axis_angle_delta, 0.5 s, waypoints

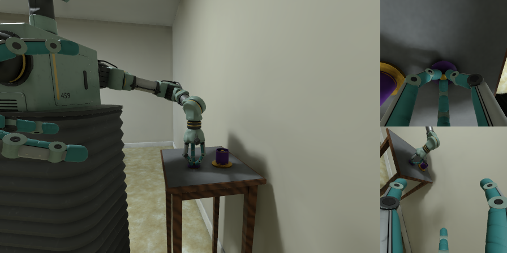R 324 -315 293, 60 78 -16, 75 -49 43, 142, tips 0 -82 147, 71 41 147, -71 41 147. L 464 209 25, 0 0 -100, -75 -67 0, 8, tips 0 12 146, 11 -7 146, -9 -5 146. Camera 522 -544 314, -10 98 -17, 99 10 1

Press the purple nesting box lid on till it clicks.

right position: -0.1 0.0 0.0; rotation: -0.32 -0.60 0.73 0.1
left position: 1.9 1.2 6.0; rotation: -0.02 -1.00 0.00 11.8; gripper: 0.0; thumb: 0.0 -1.5 -0.8; index: -1.9 1.2 -1.3; middle: 1.7 1.0 -1.2
